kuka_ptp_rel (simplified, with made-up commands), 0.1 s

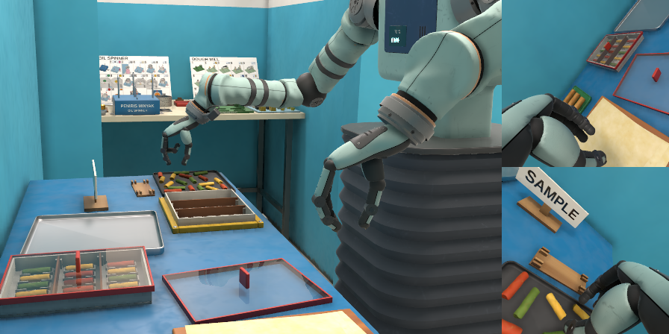R joints 12 45 -14 101 46 -78 61, 474 -375 867, 0 0 -100, 97 -26 0, 14, tips 13 20 105, 13 57 105, 6 36 63. L joints 14 103 -41 117 71 -27 42, 388 430 963, 0 0 -100, -98 17 0, 22, tips 13 -22 105, 17 -56 105, 3 -57 105. Torso joints 325. Base. Camera 673 1021 1166, -26 -94 -22, -96 26 2

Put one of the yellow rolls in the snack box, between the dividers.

R: PTP_REL {A1 0.95, A2 -1.70, A3 -0.22, A4 -1.58, A5 -1.91, A6 -1.18, A7 2.46}
R: GRIP(10.1)
L: GRIP(22.2)
